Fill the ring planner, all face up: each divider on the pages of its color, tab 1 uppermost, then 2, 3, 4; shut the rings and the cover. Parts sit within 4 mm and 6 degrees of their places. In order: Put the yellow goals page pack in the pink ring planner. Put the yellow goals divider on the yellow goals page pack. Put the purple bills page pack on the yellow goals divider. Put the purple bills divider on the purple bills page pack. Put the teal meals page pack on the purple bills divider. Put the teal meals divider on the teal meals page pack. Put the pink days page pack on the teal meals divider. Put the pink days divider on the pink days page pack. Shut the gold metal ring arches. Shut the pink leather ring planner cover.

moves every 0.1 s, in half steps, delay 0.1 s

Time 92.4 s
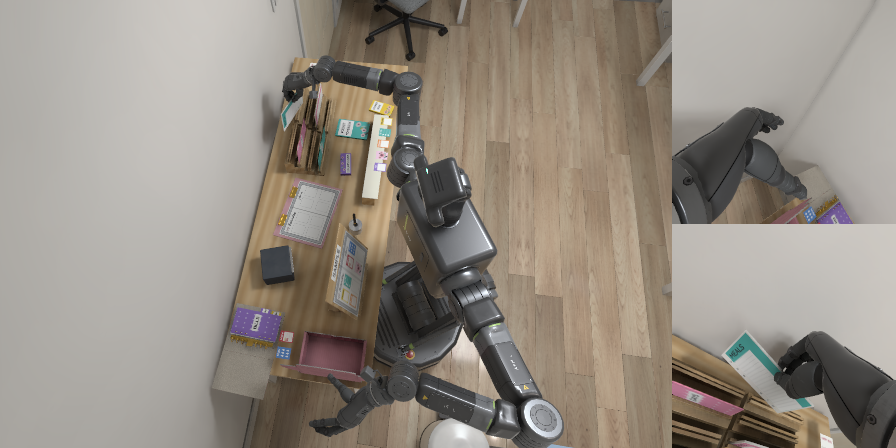C566 R432863539480598502404480518000t517541623i521554625m504550625r487548621l472549609e538821512 L470810264424558530535498594096t515512623i521394624m504394625r487393622l472396602e590789250

R484474381483508493500e496484502
R484476381481508494500e492488502
R484478381481508494500e486488503
R484482381480510492500e477492503
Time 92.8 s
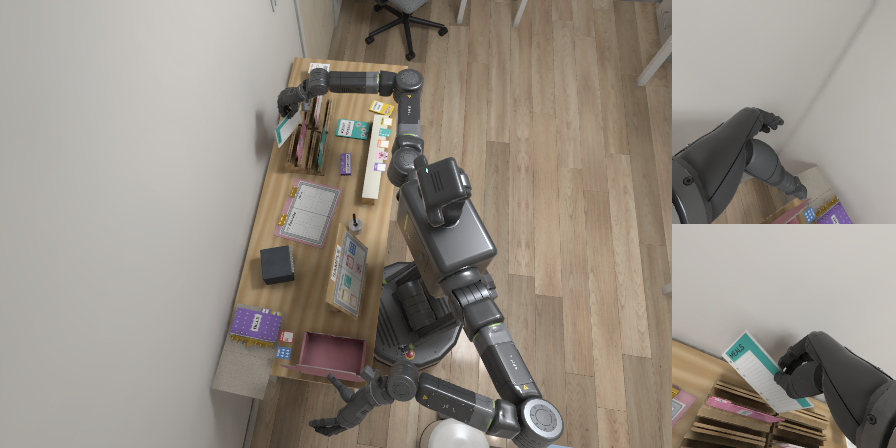C566 R429858516485598492404487525000t517541623i521554625m504550625r487548621l472549609e538818512 L470810264424558530535498594096t515512623i521394624m504394625r487393622l472396602e590789250

R484484381480510492500e468492502
R482488382480512492500t500532482i498477488e463494502
R483496384480512490500e456494501
R482502382479514488500e445492500
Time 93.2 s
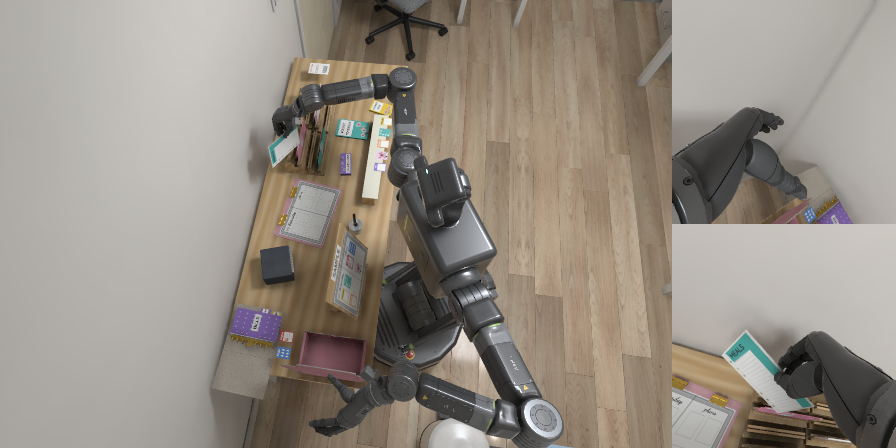C566 R427856493489597481406496533000t517541623i521554625m504550625r487548621l472549609e532816513 L470810264424558530535498594096t515512623i521394624m504394625r487393622l472396602e590790250

R483510384478516486500e438492497
R483520384478520486500e433494495
R482526386477522485500
R482534386476522483500
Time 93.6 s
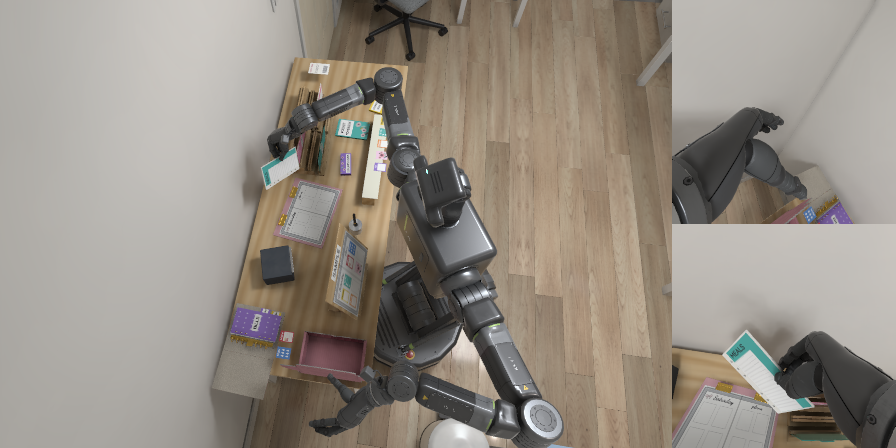C566 R424858470494594467411510544000t517541623i521554625m504550625r487548621l472549609e521815512 L470810264424558530535498594096t515512623i521394624m504394625r487393622l472396602e590790250

R481538389476524483500t499532482m501490494
R481538389477524485500
R481536389479524484500
R479530385480522486500
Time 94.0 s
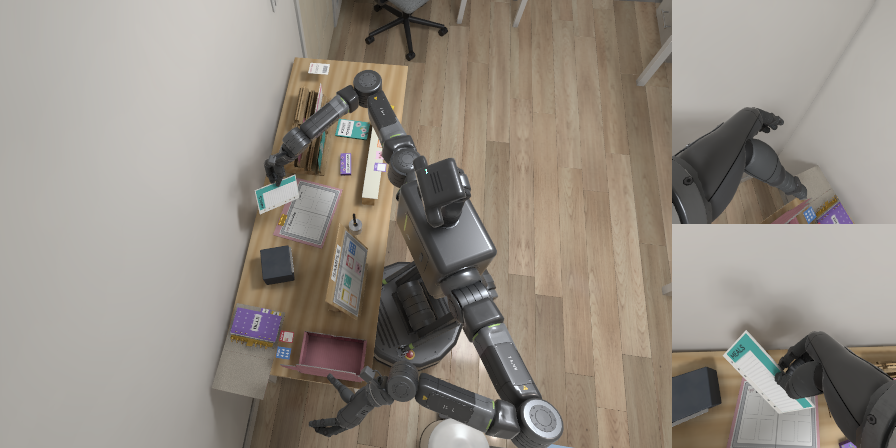C566 R421866447498588453420527554000t516541623i520554625m502550624r487548621l472549609e504813508 L470810264424558530535498594096t515512623i521394624m504394625r487393622l472396602e590790250

R478524386482522486500m503489494
R479518384482520486500
R479516384483520488500e407494441
R479514384483518488500
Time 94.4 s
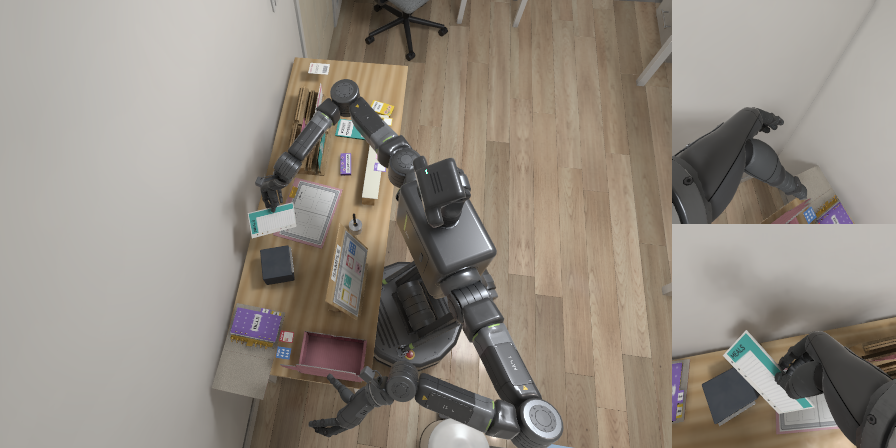C566 R417870425500582443432541560000t516541623i520554625m502550624r487548621l472549609e486813500 L470810264424558530535498594096t515512623i521394624m504394625r487393622l472396602e590790250

R477514384486518489500t499531483i499476487
R477518384485518487500
R478522386485518487500
R478526388483518488500
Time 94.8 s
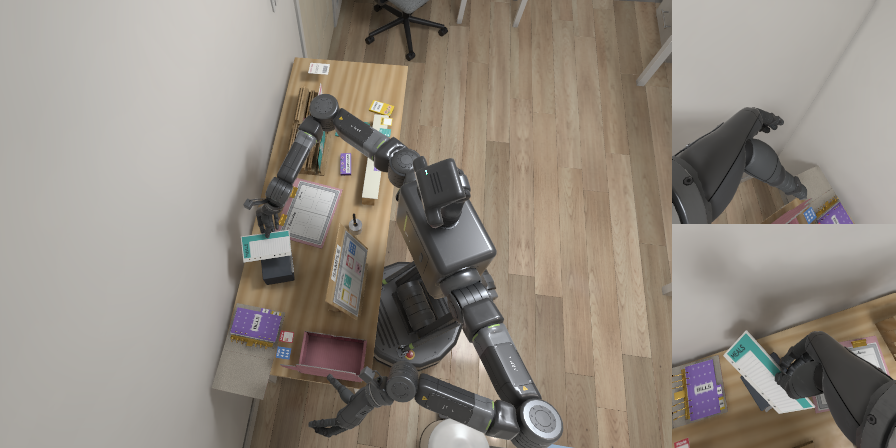C566 R413874402499576435444553563000t516541623i520554625m502550624r487548621l472549609e470813486 L470810264424558530535498594096t515512623i521394624m504394625r487393622l472396602e590790250

R478532391483518488500
R478540393485518487500e448520412
R478548395483520488500
R479554399483520488500
